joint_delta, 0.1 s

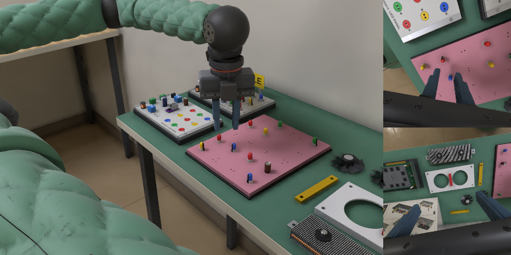R joints 63 87 -36 111 -82 115 -154, 560 -624 247, 0 0 -100, 0 100 0, 110. L joints 89 6 -86 106 90 -94 -29, 565 -243 57, 0 0 -100, 77 -64 -1, 29. Torso joints 484. Base. Camera 47 -723 459, 57 65 -50, 73 -68 -5

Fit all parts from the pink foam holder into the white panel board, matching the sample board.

R502498501499501503501500 L506437491446496508668500 T498 B500500500
